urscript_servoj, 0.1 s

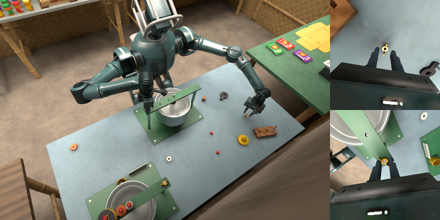R joints 114 59 -87 122 -67 103 -4, 346 -228 249, 0 0 -100, 94 -35 0, 21. L joints 93 38 -114 46 -72 76 -63, 599 394 43, 0 0 -100, -93 -37 0, 32. Torso joints 256. Base. Camera 839 -469 1061, -45 32 -84, 53 85 5
servoj([1.9916, 1.0362, -1.5263, 2.1346, -1.1700, 1.7926, -0.0650]) # right
rq_move(206) # right
servoj([1.6303, 0.6580, -1.9973, 0.8082, -1.2622, 1.3273, -1.0943]) # left
rq_move(181) # left
set_torso([0.256])
set_base([0.000, 0.000, 0.0000])

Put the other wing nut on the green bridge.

servoj([1.9978, 1.0333, -1.5352, 2.1308, -1.1663, 1.7922, 0.0848]) # right
